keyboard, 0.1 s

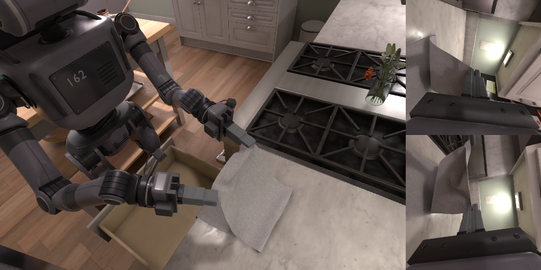R -38 452 220, 98 18 -9, 18 -98 -2, 2. L 58 448 361, 68 14 -72, 10 -99 -9, 2. Camera 1537, -10 74 66, 99 13 0

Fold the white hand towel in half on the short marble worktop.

R> d5 r24 s3 l2 x2 L> d5 r23 s4 k2 l1 x1
